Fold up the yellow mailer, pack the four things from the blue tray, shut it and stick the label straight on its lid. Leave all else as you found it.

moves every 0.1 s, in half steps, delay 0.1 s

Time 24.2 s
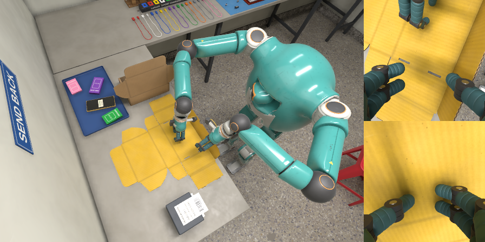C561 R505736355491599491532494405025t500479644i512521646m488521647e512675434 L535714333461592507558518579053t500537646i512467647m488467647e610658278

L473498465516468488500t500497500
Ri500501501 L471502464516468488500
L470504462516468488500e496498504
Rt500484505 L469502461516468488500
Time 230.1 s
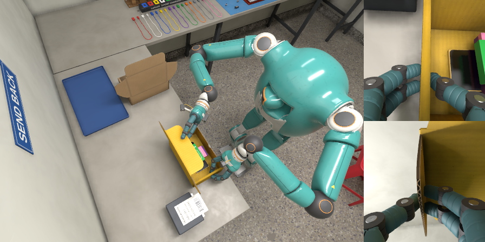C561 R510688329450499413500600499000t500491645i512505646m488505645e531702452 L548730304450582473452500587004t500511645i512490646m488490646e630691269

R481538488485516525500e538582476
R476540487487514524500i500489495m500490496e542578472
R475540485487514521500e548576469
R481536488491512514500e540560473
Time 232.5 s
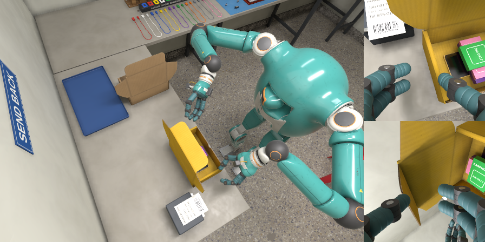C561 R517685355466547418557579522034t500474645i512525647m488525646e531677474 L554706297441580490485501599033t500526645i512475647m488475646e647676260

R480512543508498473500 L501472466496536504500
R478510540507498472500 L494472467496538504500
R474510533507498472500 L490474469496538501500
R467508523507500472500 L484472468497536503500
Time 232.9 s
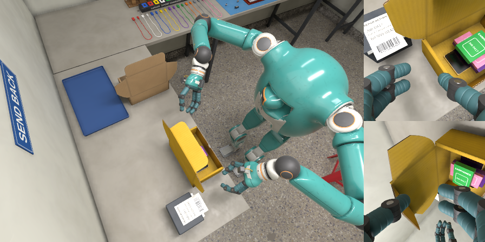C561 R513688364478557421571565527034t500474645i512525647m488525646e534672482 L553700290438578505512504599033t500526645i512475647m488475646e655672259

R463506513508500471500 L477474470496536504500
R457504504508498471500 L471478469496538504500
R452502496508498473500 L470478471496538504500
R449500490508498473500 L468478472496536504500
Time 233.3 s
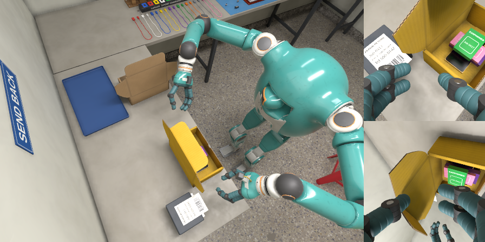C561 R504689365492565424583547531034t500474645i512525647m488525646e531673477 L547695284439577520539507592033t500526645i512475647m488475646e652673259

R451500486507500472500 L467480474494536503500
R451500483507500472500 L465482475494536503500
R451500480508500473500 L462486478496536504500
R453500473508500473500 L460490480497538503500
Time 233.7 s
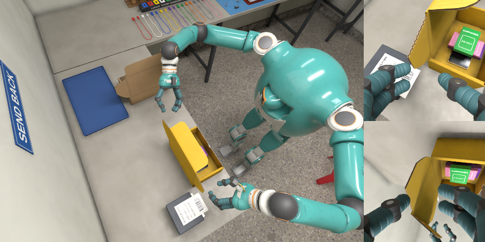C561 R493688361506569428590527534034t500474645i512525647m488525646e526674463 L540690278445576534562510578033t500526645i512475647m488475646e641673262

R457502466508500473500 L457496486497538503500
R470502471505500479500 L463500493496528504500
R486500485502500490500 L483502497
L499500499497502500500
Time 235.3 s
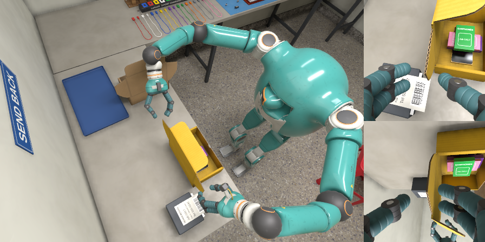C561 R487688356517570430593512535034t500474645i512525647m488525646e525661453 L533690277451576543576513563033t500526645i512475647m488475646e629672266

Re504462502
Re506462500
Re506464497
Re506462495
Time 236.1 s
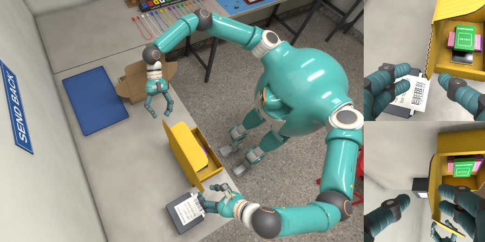C561 R487688356517570430593512535034t500474645i512525647m488525646e527645452 L533690277451576543576513563033t500526645i512475647m488475646e630672266

Re509466489
Re507474490
hold
hold
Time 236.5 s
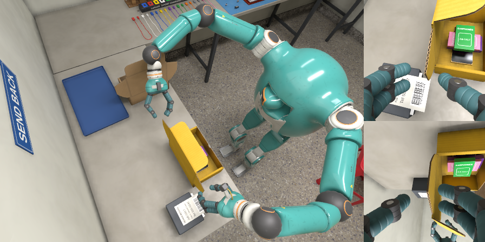C561 R487688356517570430593512534034t500474645i512525647m488525646e529640450 L533689277451576543576513563033t500526645i512475647m488475646e630672266

hold
hold
R501500499500498500500i500499500 Lt500499500i500501500
R505506490498494504500t500501500i500498499m500499500 L498502504497502506500t500498500i500502500m500501500
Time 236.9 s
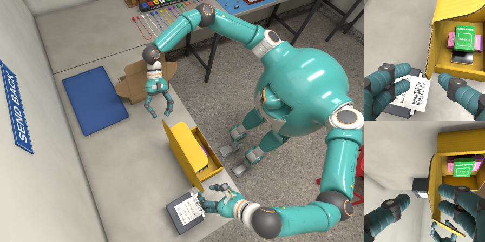C561 R487688356517570430593512535034t500474645i512525647m488525646e529640450 L533690277451576543576513563033t500526645i512475647m488475646e630672266

R508516479496490507500t500507498i500494498m500495499e492524494 L497506508495502510500t500492498i500506498m500505499
R512522475t500507500i500492500m500493500e489530494 L494516514498502507500t500493500i500505500m500507500
R513526476499498501500t500502500i500499500m500499500e490528495 L490524518t500496500i500505500m500510500
R513524476t500508498i500494498m500493498e494526500 L488528522t500497501i500503501m500504501
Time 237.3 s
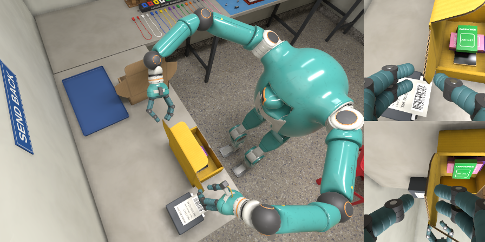C561 R490692351518569430591516539023t500479645i512519646m488520646e527645449 L532693279448574542576518562021t500519645i512480646m488481646e631675266

R513526479t500503501i500496501m500496501e494522497 L489528521t500496500i500504500m500504500
R507514487i500497501m500497501e497512497 L494516511t500499500i500501500m500501500
Rt500501501i500498501m500498501 Lt500492497i500507498m500507498
R500500500t500504499i500497499m500497499 Lt500499500i500503500m500502500
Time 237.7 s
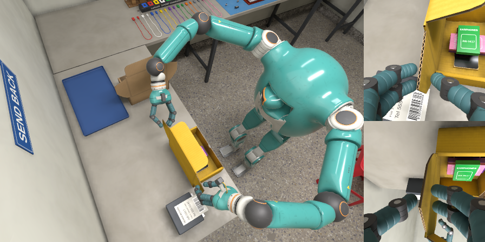C561 R491696348518569430591516539017t500483645i512516647m488517647e526648448 L530697282448574542576518562014t500516645i512484646m488485646e630677266

Rt500511496i500491497m500491497 Lt500496499i500503499m500503499
Rt500504500i500496500m500495500 L499500501t500501502i500501501m500501501
Rt500501502i500497501 Lt500498501i500503501m500503501
Rt500500503i500503502m500498502 Lt500497501i500503501m500503501
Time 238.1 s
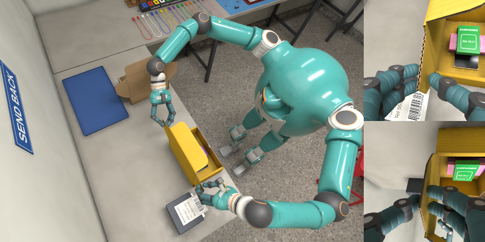C561 R491696348518569430591516539005t500489644i512511646m488511646e526648448 L530697282448574543576518562009t500513645i512487647m488488647e630677266

Rt500503501m500496501 Lt500496500i500505500m500505500
Rt500505500m500495500 Lt500495500i500506500m500506500
Ri500499500m500499500 Lt500495500i500506500m500506500
Rt500508496i500492497m500493496 Lt500499500i500501500m500501500
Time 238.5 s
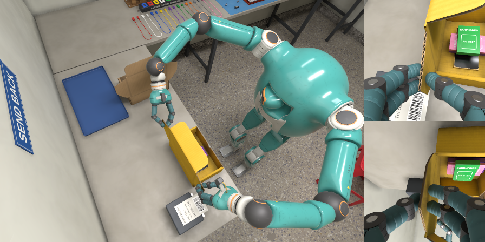C561 R491696348518569430591516539003t500491646i512513647m488509647e526648448 L530697282448574542576518562000t500509646i512491648m488492647e630677266

Rt500515492i500486495m500487494 Lt500492496i500507496m500507496
Rt500519489i500484493m500483491 Lt500484491i500513493m500513493
Lt500480488i500517491m500516491
Rm500483492 Lt500481489i500516492m500515492
Lm500516492
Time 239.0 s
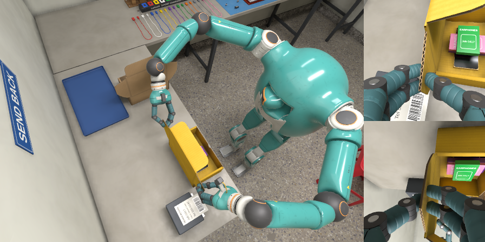C561 R492696348518569430591516539000t500493645i512509646m488508646e526648448 L530697282448574543576518562000t500507645i512493646m488493646e630677266

hold
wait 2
R506500503500516500500 L507498504500484497500
R514500506501530499500e510484543 L513498507502470496500
R520498509502536496500e510488546 L517498512503464497500
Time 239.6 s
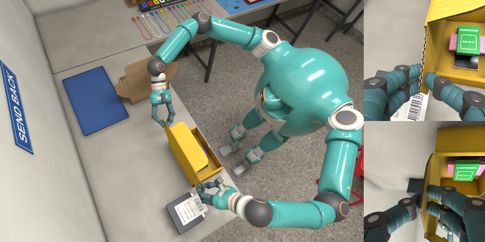C561 R492696348513569429593516532000t500493645i512509646m488508646e527646452 L531697283446575539572516568000t500507645i512493646m488493646e633677265

R520498506500536494500e512480536 L515500513504464499500
R520498503499536496500e515468527 L514500515504464499500
R521498502499536496500e515458516 L512498516503464500500
R523498501499534496500e521448505 L512498519501464501500e513490496
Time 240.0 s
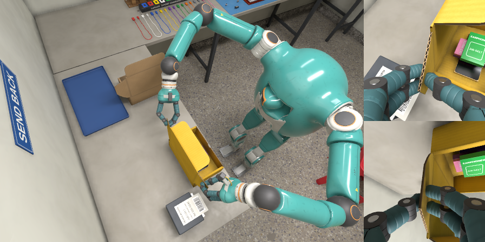C561 R496696350496569428599513506000t500493645i512508645m488508646e530640458 L534697285439575525551514585000t500507644i512494646m488492647e640676262

R524500499497536494500 L511502520500462503500e516488493
R526504498497534494500 L511506520501464504500
R524498497496532496500 L508500520501466504500i500514493m500519491
R520500495496528498500e537420454 L505502517501472504500
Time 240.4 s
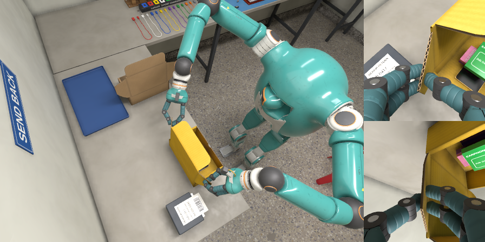C561 R500696351480569430598509480000t500493645i512508645m488508646e536626455 L536697288433574507526515595000t500507644i512493646m488492647e643674261

R517500495496522498500e534434454 L502502514501480504500
R519504496497516497500e516470476 L504502513501482504500
R516504496499516499500e494510505 L504504513500482503500
R513502496496522501500e478538523 L502502517500478506500
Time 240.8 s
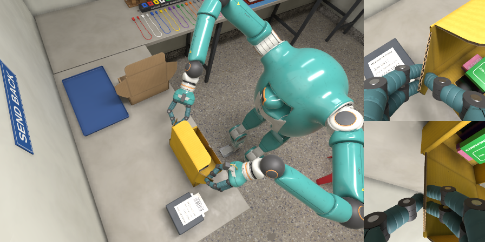C561 R504697350470567432594506465000t500493644i512509646m488507646e539620451 L537698291430572496510515598000t500507644i512493646m488492647e642674262

R516502493491530503500e474546516 L502502520500470506500
R520502492491536503500 L504504521501466507500
R520502489491536503500 L504504521500464508500
R519502488490536504500 L502504523501464510500
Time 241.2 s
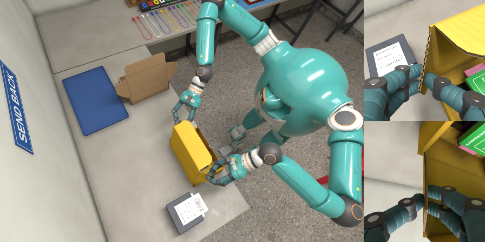C561 R507698350455564438583505445000t500494644i512509646m488507646e535627452 L538698294430568480487516598000t500507644i512493646m488492647e636677264

R517504489491536505500 L502504523501464510500
R517504489491536505500 L501506521503464509500
R517504486490534504500 L498506521503464509500
R517504486490534504500 L498506521503464509500e445502532
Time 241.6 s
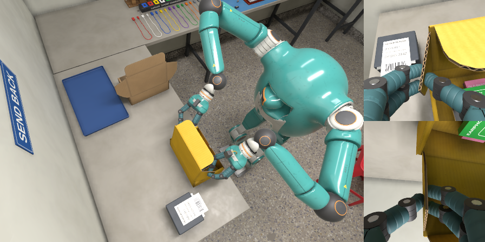C561 R510698348438558448566503425000t500494644i512509646m488507646e533629442 L539699298433564462461513591000t500507644i512493646m488492646e626680268

R516506488490536504500 L498506521501464510500e447488531
R517508486491534505500 L498508518501466513500e451484530
R517510489490530507500 L501510518501468513500e457486530
R519514494487524512500 L504514519497474517500e465488524
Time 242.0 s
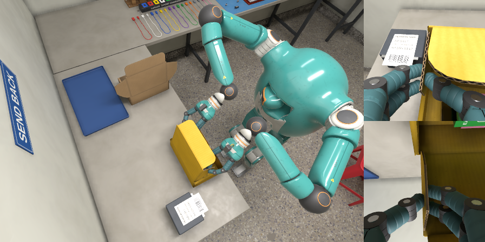C561 R514699347425553461546499411000t500494644i512509646m488507646e533631427 L539700301440559446438508578000t500507644i512493646m488493646e616677274

R520520501484518521500 L508518517494482522500e477492516
R522528506484510526500 L517526515489490527500e488500508
R521532511485502531500 L519530512484498529500e494498505
R518532510486498529500 L517530515482504528500e487466509
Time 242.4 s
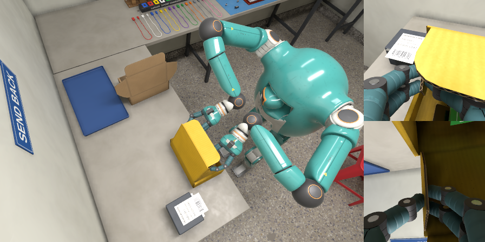C561 R518703347414536463537494407000t500494644i512509646m488507646e533638416 L542704304437544436429501570000t500507644i512493646m488493646e613676276

R514532509489496527500 L515530513484506524500e471424522
R510530510491496525500 L514528509484506521500e456398541
R510530510491496528500 L514530506484506521500e443400568
R510532510492494529500 L514530503482506522500e435420589
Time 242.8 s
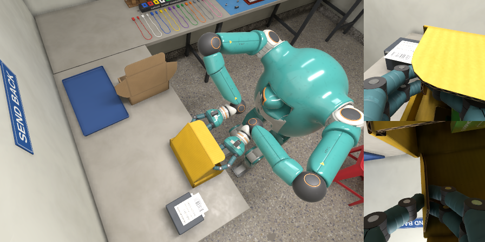C561 R521708350410515458541493409000t500494644i512509646m488507646e533649408 L545709307429524434432497573000t500507644i512492646m488493646e605658285

R507524507495496521500 L510520499485504517500e451454573
R503510503497498508500 Le479482533
R500504500500500503500
R500504500
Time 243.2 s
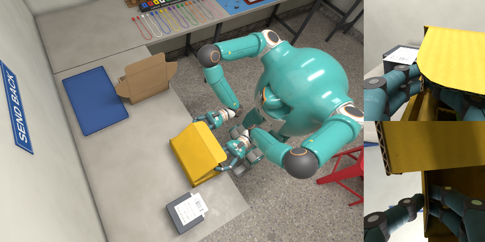C561 R522711351411502455545494411000t500494644i512509646m488507646e534654404 L547713307425511435434496575000t500507644i512493646m488493646e598652294

hold
hold
hold
L497496500
hold
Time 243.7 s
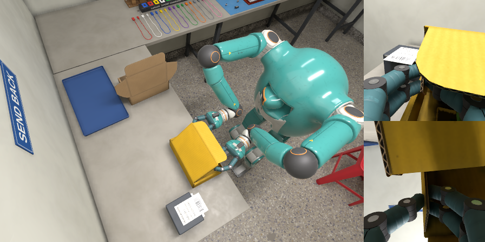C561 R522711351411502455545495411000t500494644i512509646m488507646e534654404 L547712307425512434434497575000t500507644i512492646m488493646e598652294

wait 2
Lt500488494i500511495m500511495
Lt500497499i500503499m500503499
Ri500485493 L500500500t500501500i500499500m500499500
Lt500502500i500498500m500498500
Lt500503500i500497500m500497500
Lt500505500i500495500m500495500
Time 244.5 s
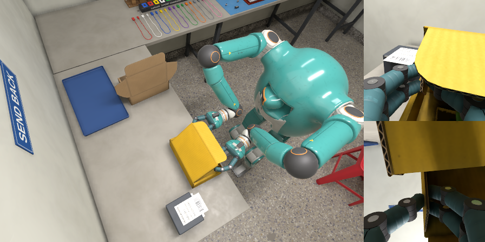C561 R522711351411502455545495411000t500494644i512509646m488507646e534654404 L547712306425511434434497575002t500509645i512490647m488491647e598652294

Lt500506500i500495499m500494499
Li500495499m500494499
Li500498500
Lt500502500i500499500
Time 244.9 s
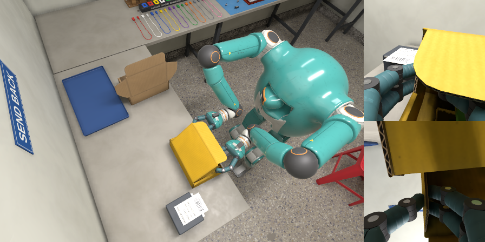C561 R522711351411502455545495411000t500494644i512509646m488507646e534654404 L547712306425511434434497575015t500515645i512484646m488483647e598651294

Lt500501501
Li500501500m500502500
L506500503
L522498509500502500500i500502500m500503500e494490514
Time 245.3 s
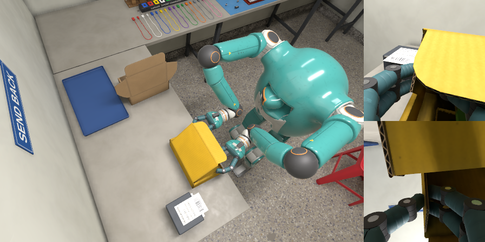C561 R522711351411502455545495411000t500494644i512509646m488507646e534654404 L547712307425511434434497575017t500516646i512483647m488481647e598652294

L538496517500504500500m500504499e486476529
L542496521500504500500i500501500e476458559
L538498505502504496500e481440567
L525496457506502486500m500501500e519422518
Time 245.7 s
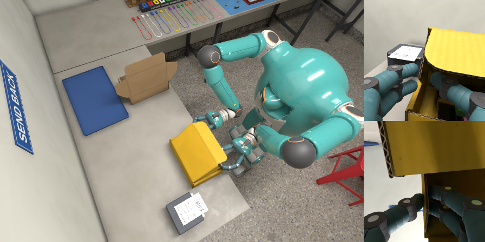C561 R522711351411502455545495411000t500494644i512509646m488507646e534654404 L555711310423512437437497577014t500516646i512484647m488485646e595643304

L511496418514500474500t500494500i500505500m500504501e565414455
L494484412519504471500
Rm500481491 L482472426521508470500t500497499i500505500m500504500e624418416
L475458450522510471500i500505500m500506500e637438415
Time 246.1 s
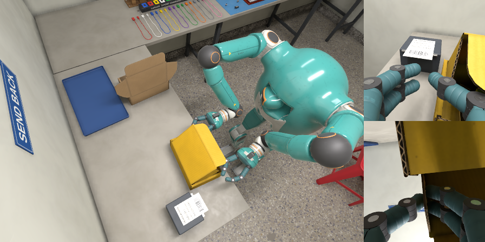C561 R522711350411502455545495411000t500494644i512508646m488509647e534654404 L555709293426535443438499579007t500512646i512489647m488488647e614624291

L470454465523512472500i500505500m500506500e630464428
L461454473526514473500i500505500m500505500e609476450
L451452480526514473500t500497499i500501499m500501499e577484471
Rt500516492i500487494 L447460490523514472500t500491497i500505498m500505498e541492486
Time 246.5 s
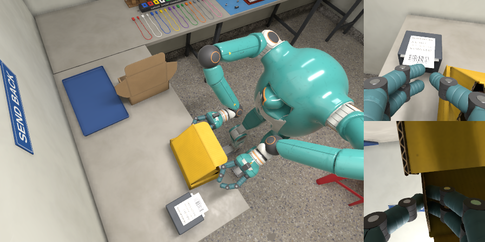C561 R522711351411502455545495411000t500494644i512508646m488509647e534654404 L548699287431559458445496584004t500515646i512494647m488494647e637618280

L445466500525514474500t500499500i500501500m500501500e511500495
L444482514525514474500t500496501i500502501m500502501e484508501
L445498527525514474500e462524500
L447512537523514472500t500496500m500501500e446532504
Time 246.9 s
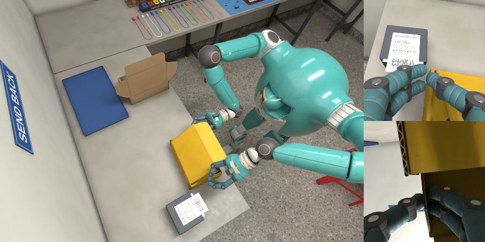C561 R522712351411502455545495411000t500494644i512508646m488509647e534654404 L536695290441577477452489587000t500509646i512495647m488495647e634620280

L446516542523514472500t500497499i500503499m500503499
L446520545525514471500t500489495i500509496m500509496
L448518546525512474500t500483491i500514493m500514493
L456520547522510479500t500482489i500514492m500514492
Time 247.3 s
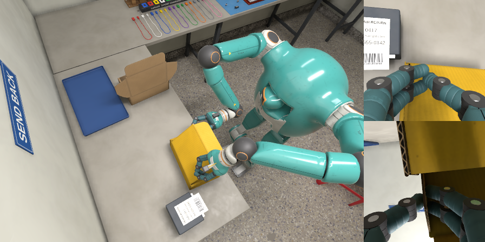C561 R522712351411502455545495411000t500494644i512508646m488509647e534654404 L524699299456590498458482589000t500505644i512499646m488499646e620628283

L465522547517510484500t500490495i500508496m500508496
L476522550510506488500t500496498i500503498m500503498
Rt500511494i500492496m500487494 L486522552504504493500t500502501i500499501m500499501
Rt500503499i500498499m500497499 L494520555t500501500i500499500m500499500
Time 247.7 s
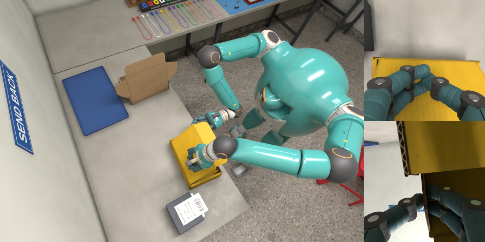C561 R522712351411502455545495411000t500494644i512508646m488509647e534654404 L518703310465593508461478589000t500505644i512498646m488498646e610634288

Rt500499500i500501500m500501500 L497520547
Rt500498500i500502500m500502500 L499512525
R506500500t500497500i500503500m500503500e509490486
R528502504500502497500t500494500i500505500m500505500e541470445
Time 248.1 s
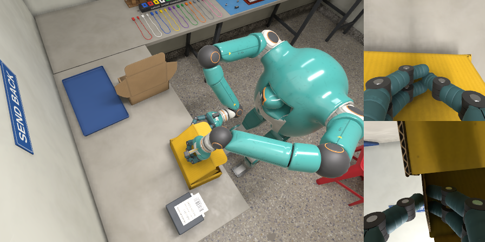C561 R522712351411502455544495411003t500491645i512510646m488512647e535653403 L518706317465593508461478589000t500506644i512497646m488497646e608634290

R549502511t500493500i500506500e588440395
R555498514500504500500t500494500i500504500e602446393
R538500522503506497500t500496500e581464429 L503504500
R489500544508504485500t500498501i500500501e524450499
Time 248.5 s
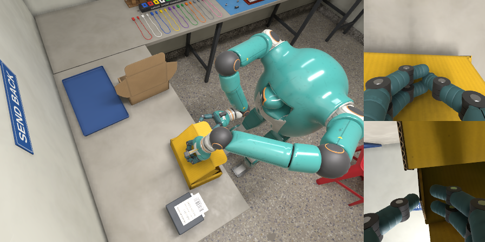C561 R532712354410503457542495410014t500484645i512515646m488516647e553643384 L518706317465593508461477589000t500506644i512497646m488498645e608634290

R445500555514502474500t500504501i500497501m500494500e477428560
R424490541517500468500i500496500e459412602 Li500501500e500494503
R427476519517498468500t500505500i500495500m500494499e455414633
R443460507517498468500t500506500i500495500m500493500e463418650
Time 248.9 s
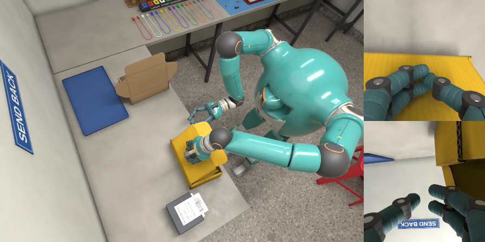C561 R518710363413526459541496409007t500487646i512512647m488511647e546626404 L518706317465593508461477589000t500506644i512497646m488497646e608633291

R463456507517496465500t500506500i500495500m500494500e480432651 L503506500501500499500
R484444507517496465500t500506500i500495500m500495500e497444640
R504446507517496465500i500495500e506458623
R518448508517496465500t500505498i500496499m500495498e514470602
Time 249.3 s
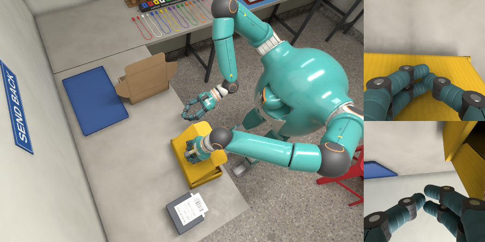C561 R514700364424553462542497409000t500494646i512507647m488505647e543614433 L518706317465593509461477589000t500506644i512498646m488498645e608634291

R522450506517496465500t500509495i500493497m500492496e514480585
R523452504517496468500t500512494i500492496m500491496e509492568 Lt500499500m500501501
R518454499517496468500t500514493i500490495m500489495e504500551 L500500500
R516460493517496465500t500509496i500494497m500493497e499504528 Lm500501500
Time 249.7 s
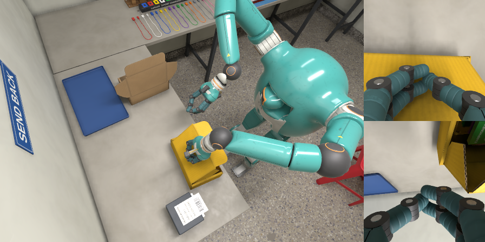C561 R519690365441574468544497410000t500497644i512504646m488503646e545611448 L518706317465593509461477589000t500506645i512498646m488498646e608634291

R517462486515496467500t500501500i500499500m500498500e494508508
R523470478515496469500t500500501i500501500m500499499e491510487
R531484466515496472500m500499499e487510463
R540498443512496475500t500501499m500499499
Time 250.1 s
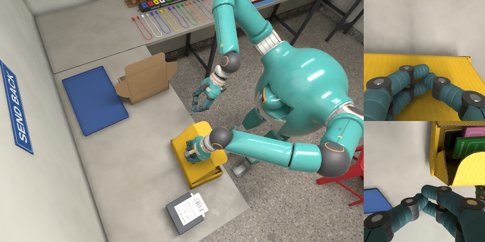C561 R525684360461588475546496411000t500496646i512505646m488504646e544613446 L518706317465593509461477589000t500506645i512498646m488498646e608634291

R550512425511498479500t500501499i500499500
R556524417510498482500
R557526411508498482500t500502499i500498500m500497499e510510397
R557526411506498483500
